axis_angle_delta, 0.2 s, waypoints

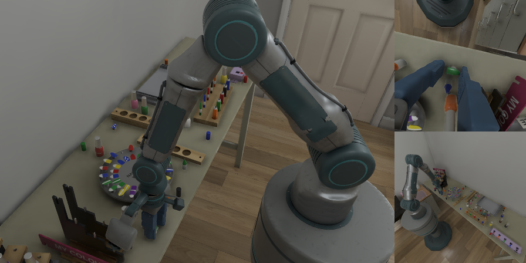R 361 298 819, -2 8 -100, -22 97 8, 34. Base. Camera -62 692 1672, 45 -62 -64, -78 -62 5

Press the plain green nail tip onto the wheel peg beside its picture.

position: 0.0 0.0 0.0; gripper: 0.0
base: 0.0 0.0 0.0
